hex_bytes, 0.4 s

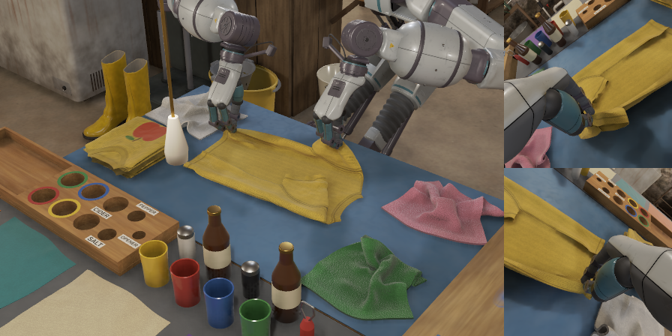R -79 952 1660, 13 98 15, -61 19 -76, 0, tips 20 56 150, 30 67 154, 6 66 153. L 175 906 1499, 14 98 16, 61 -21 76, 0, tips 19 -54 151, 29 -68 154, 7 -63 152. Base. Camera 1805, -2 55 84, 100 3 0

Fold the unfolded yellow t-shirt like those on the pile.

80689D7C08AF8027E4FFF8008008008008008008008008007FA6C477B74B7F57E4FFF800800800800800800800800800800800800
